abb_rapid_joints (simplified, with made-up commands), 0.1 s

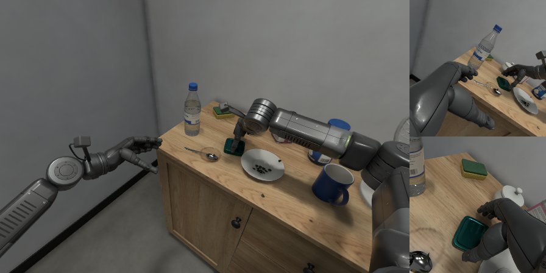R joints 73 70 -68 100 48 -70 81, 560 -431 39, 13 14 -98, 73 -68 0, 91, tips 15 -3 124, 21 102 125, 4 103 125, -12 102 122, -28 102 104. L joints 65 17 -62 77 105 -32 23, 556 -129 90, -36 -87 -35, -91 40 -6, 96, tips 15 10 124, 21 -103 125, 4 -103 125, -13 -104 122, -28 -102 103. Torso joints 203. Camera 140 -44 499, 67 -40 -63, -47 -88 6
T_ROB_R: MoveAbsJ [73.4,69.7,-68.1,99.7,48.3,-70.4,80.7], v10, fine, tool0;
T_ROB_R: g_MoveTo 90.6;
T_ROB_R: Set_thumb [15.1,-3.3,124.5];
T_ROB_R: Set_index [21.1,101.9,125.4];
T_ROB_R: Set_middle [4.3,102.7,125.4];
T_ROB_R: Set_ring [-12.1,102.3,121.8];
T_ROB_R: Set_little [-27.9,102.1,103.5];
T_ROB_L: MoveAbsJ [64.9,17.4,-62.1,76.5,105.4,-32.4,23.1], v10, fine, tool0;
T_ROB_L: g_MoveTo 96.0;
T_ROB_L: Set_thumb [15.1,9.8,123.8];
T_ROB_L: Set_index [21.3,-103.5,125.0];
T_ROB_L: Set_middle [4.0,-103.2,125.2];
T_ROB_L: Set_ring [-12.7,-103.8,121.6];
T_ROB_L: Set_little [-27.9,-102.0,103.1];
Set_torso [203.3];

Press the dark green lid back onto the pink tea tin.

T_ROB_R: MoveAbsJ [71.5,69.6,-68.6,99.4,46.8,-68.5,82.0], v100, fine, tool0;
T_ROB_R: g_MoveTo 82.3;
T_ROB_R: Set_thumb [15.2,0.7,124.5];
T_ROB_R: Set_index [21.2,96.2,125.6];
T_ROB_R: Set_middle [4.3,97.7,125.4];
T_ROB_R: Set_ring [-12.1,98.3,121.8];
T_ROB_R: Set_little [-27.9,100.1,104.5];
T_ROB_L: Set_thumb [15.1,10.0,124.0];
T_ROB_L: Set_index [21.4,-103.2,125.0];
T_ROB_L: Set_ring [-12.8,-103.5,121.9];
T_ROB_L: Set_little [-27.9,-102.1,103.1];
